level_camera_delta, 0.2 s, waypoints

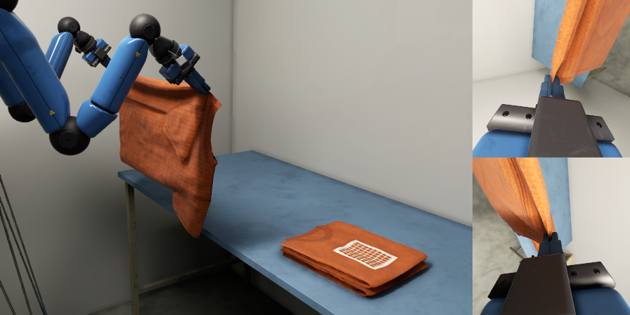R -87 159 1297, 60 68 41, 56 -73 39, 5. L -448 159 1819, 60 68 41, -56 73 -39, 5. Base. Camera 1435, 0 26 97, 100 -1 0

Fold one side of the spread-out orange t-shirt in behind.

R493520494499500502499 L493520495499500502501 B500500500
